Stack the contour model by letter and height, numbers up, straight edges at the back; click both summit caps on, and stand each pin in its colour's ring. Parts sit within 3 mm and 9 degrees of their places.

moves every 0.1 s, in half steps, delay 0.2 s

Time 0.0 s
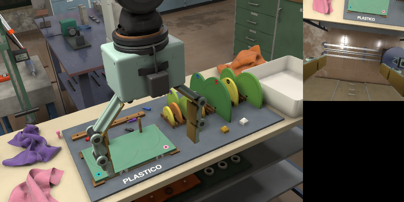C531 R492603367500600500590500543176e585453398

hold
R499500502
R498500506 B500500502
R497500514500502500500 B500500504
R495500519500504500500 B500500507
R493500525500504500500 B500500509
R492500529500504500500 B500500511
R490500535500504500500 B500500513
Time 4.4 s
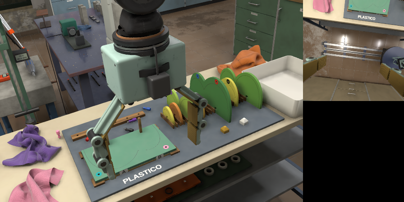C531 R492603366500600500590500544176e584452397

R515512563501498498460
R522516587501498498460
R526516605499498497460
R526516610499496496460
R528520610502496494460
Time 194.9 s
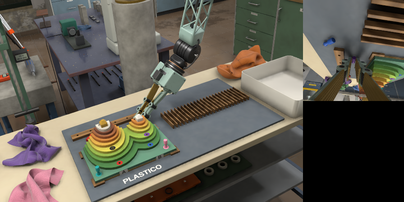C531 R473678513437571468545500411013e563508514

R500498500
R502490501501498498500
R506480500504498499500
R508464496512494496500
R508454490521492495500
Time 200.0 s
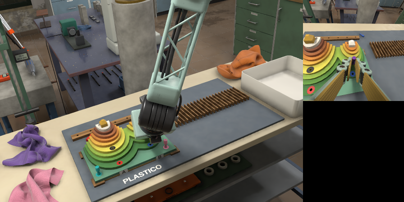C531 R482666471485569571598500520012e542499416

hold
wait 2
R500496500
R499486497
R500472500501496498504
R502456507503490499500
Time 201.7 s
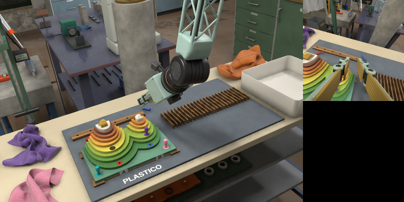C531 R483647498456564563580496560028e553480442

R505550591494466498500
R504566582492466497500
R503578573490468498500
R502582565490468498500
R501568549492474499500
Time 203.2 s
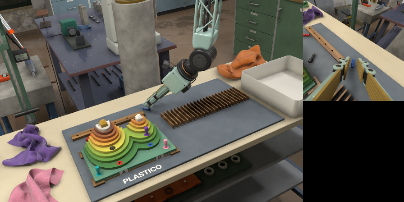C531 R484673534436571531544500590028e558497497

R490522505
R492518504
R495514502
hold
R500502500
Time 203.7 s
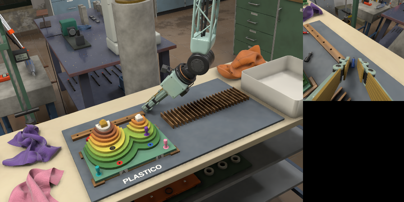C531 R482678535436571530543500590028e557502498

R500500500500500500472
R500500500
hold
hold
hold
hold
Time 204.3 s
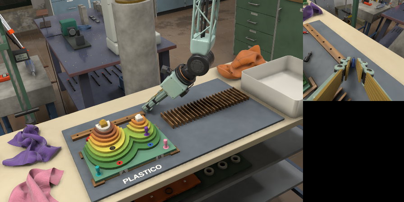C531 R482678535436571530543500590015e556502498

R500498500
R501490496501498498500
R504480489499496496500
R506466472500490489500
R504456459500484483500
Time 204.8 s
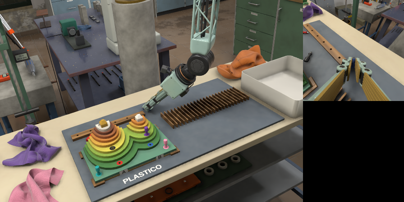C531 R482677534436571530543500590012e556502498

R500450447500478477500
R497450439501474473500
R495450437502472471500
R497450437504472472500
R497450437504470472500
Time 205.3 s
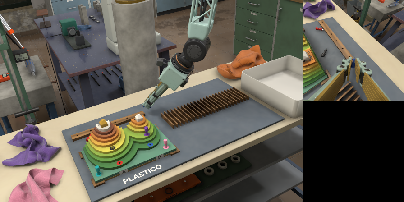C531 R483667524443579522528493596012e562487490

R495452438506472472500
R497454439506472472500
R497454439508472473500
R497454439510472474500
R497456439510472474500
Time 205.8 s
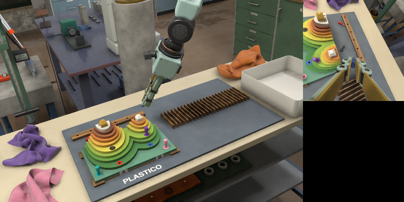C531 R482654508459590515501484599012e567473476

R496456441511472474500
R497456444512472473500
R495456443514474473500
R495458445514476473500
R496462447514476473500
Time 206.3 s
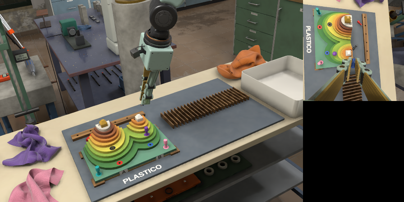C531 R482642493476596515472478594012e569466462

R498472448514476473500
R497496456515478471500
R497520463515480469500
R495542466514482467500
R498552470516482468500
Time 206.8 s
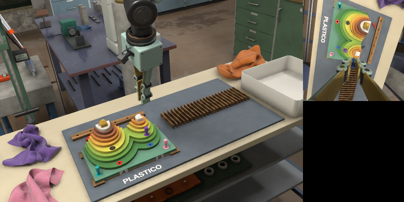C531 R482634480495597524447477582012e565466448

R498556471516482468500
R498556471517482470500
R498556470517484470500
R500556470518484468500
R498556470518484468500
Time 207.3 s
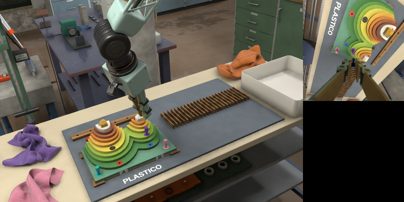C531 R481646472517591537430485569012e549485437

R500556472520486469500
R499556474518486473500
R499554478516488478500
R499544485512492485500
R501530492
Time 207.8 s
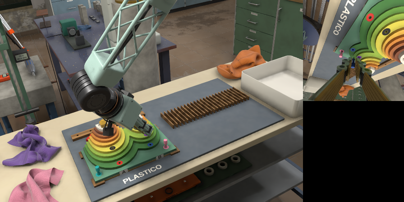C531 R481660464535577553419497558012e535512423

R501516498501498498500
hold
R500500500
hold
hold
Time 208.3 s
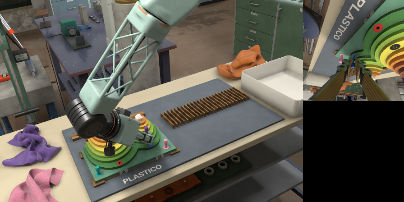C531 R481667462538571559416500555012e531523419

R500504500
R500508500503500499500
R500512500
R500516500503500499500
R500514500
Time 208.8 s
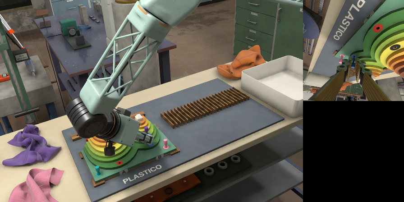C531 R481668462539571558417500555012e531523419

R500512500
R500506500
hold
hold
hold
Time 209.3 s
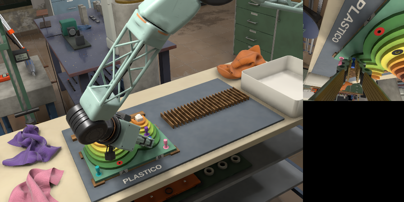C531 R481671462539570559417500555012e530526418

R500500500500500500512
hold
hold
hold
R498498499
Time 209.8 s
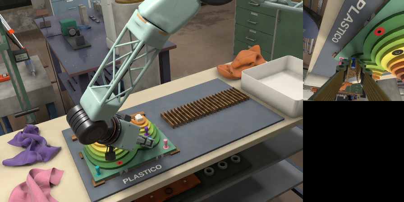C531 R481671462539570559417500555021e530526418

R496490499
R495478496
R489456496497500501500
R479436499495498502497
R468416507492498504500
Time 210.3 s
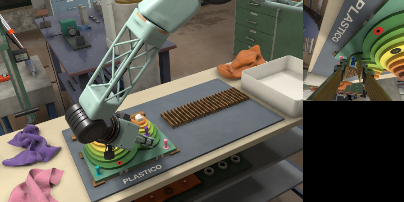C531 R480669462539570560417500555024e530525418

R460404515490496505500
R456400520489496507500
R455402520489494507500
R447414523489494507500
R438430529491494507500
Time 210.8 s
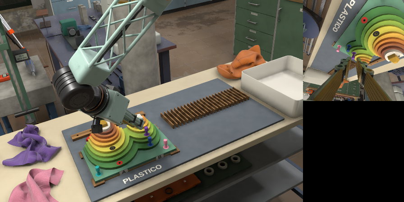C531 R472647464534576555415500553021e536510422

R423460536490494509500
R411486540492494510500
R401506545492494510500
R401516545493492512500
R408530543494490511500
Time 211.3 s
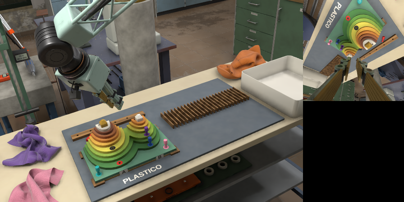C531 R454632471526583549413499548021e537507430

R418550538495490509500
R431578530495488507500
R446596525494488504500
R455606520495486502500
R457608518495486502500
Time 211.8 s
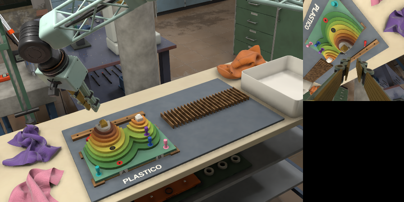C531 R432641481520588543410499543021e528530438

R460604517497486503500
R464596517496488505500
R476576513497492503500
R486548510499494504500
R492524505
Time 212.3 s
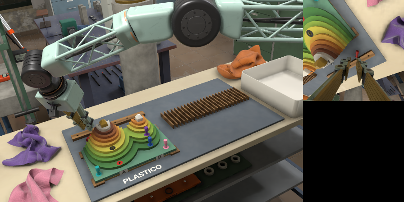C531 R422666486516590540406501534021e523560443

hold
hold
hold
R500508500
R502516501
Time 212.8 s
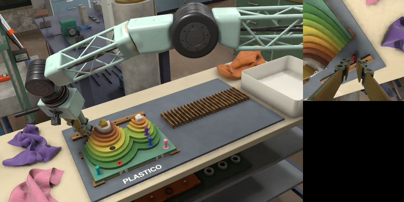C531 R420672487514591540405500532021e523565444

R501524503
R501526504
R501522504
R501514503
R500506500
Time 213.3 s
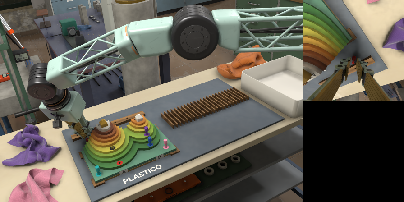C531 R421676488513591540405500532021e522568444

hold
hold
R500500500500500500479
hold
hold
hold
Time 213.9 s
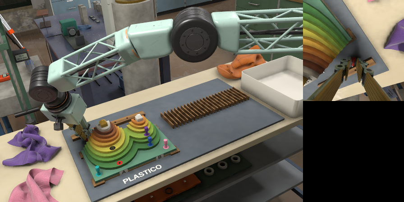C531 R421678488513591540405500532021e522569444

hold
hold
R500498500
R501488498499502502500
R500476494497502503500
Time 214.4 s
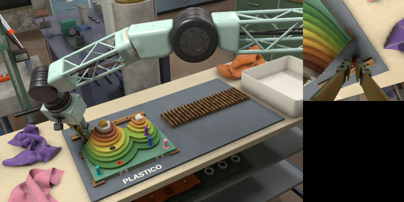C531 R421678488513591540405500532012e522569444

R502460488493504508500
R505450487489508513500
R512442485487512519500
R514444484483514524500
R517444483480516525500
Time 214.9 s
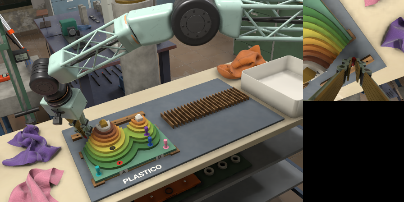C531 R421671486510592537406496535012e524554445

R517442483480518527500
R517440483480520527500
R517440483480520527500
R516442485480522527500
R514446484482522527500
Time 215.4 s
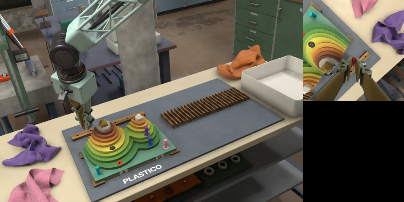C531 R425657482491597525415480549012e534517448

R514446486482522527500
R514448484482522527500
R517450483482524527500
R522460476482524525500
R529470468482524525500
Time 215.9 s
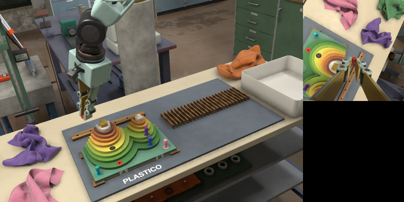C531 R429643477470594514434469568012e547491451

R536482460483524524500
R542488454481524523500
R545490453481524523500
R547490453481526523500
R546490451481526523500
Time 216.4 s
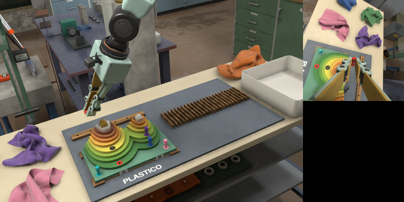C531 R437636469451587509459468585012e558476449

R543494446483524524500
R541504451483524524500
R539516457483526524500
R533538463483526524500
R526558469485528524500
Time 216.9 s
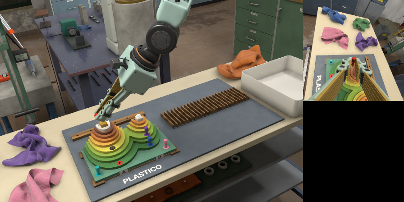C531 R449634457434575509487476596012e563468443

R522572474489528526500
R522578474490528528500
R524580475491526531500
R522582474493524531500
R523580477495520530500
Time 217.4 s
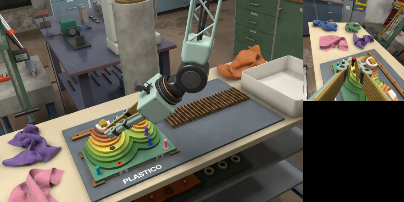C531 R456648449422561518514490598012e551482433

R520572480499516527500
R514554486499510519500
R507538492500506511500
R501520496
hold
